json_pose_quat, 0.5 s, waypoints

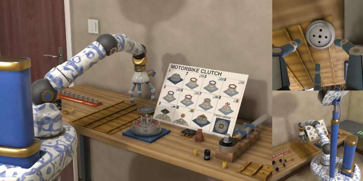R 610 -273 76, 2 -4 -100, -91 -41 -1, 97, tips 0 -57 146, 49 28 147, -49 28 147. Base. Camera -1280 -765 693, 92 25 -28, 26 -96 0
{"arm": {"position": [0.610, -0.273, 0.076], "rotation": [0.008, 0.840, -0.542, 0.020], "gripper": 0.097, "thumb": [0.000, -0.057, 0.146], "index": [0.049, 0.028, 0.147], "middle": [-0.049, 0.028, 0.147]}, "base": [0.000, 0.000, 0.000]}

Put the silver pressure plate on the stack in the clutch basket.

{"arm": {"position": [0.628, -0.293, 0.059], "rotation": [0.054, 0.834, -0.549, 0.009]}}
